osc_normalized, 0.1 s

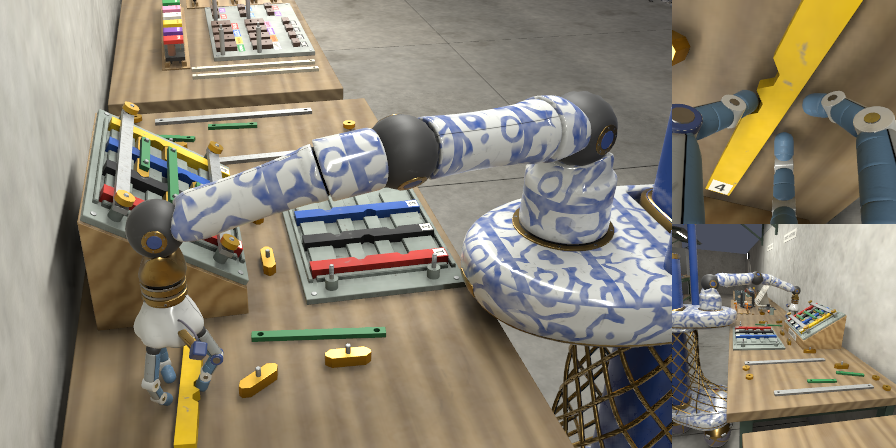R 686 148 17, -1 2 -100, 100 -9 -1, 40, tips 0 -33 147, 23 13 147, -22 13 147. Base. Camera 621 1040 784, -15 -85 -51, -98 18 0

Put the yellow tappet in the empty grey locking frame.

[0.000, 0.000, 0.000, 0.000, 0.000, 0.000, 0.53, 0.000, 0.000, 0.000, -0.010, -0.006, 0.000, 0.009, -0.005, 0.000, 0.000, 0.000, 0.000]
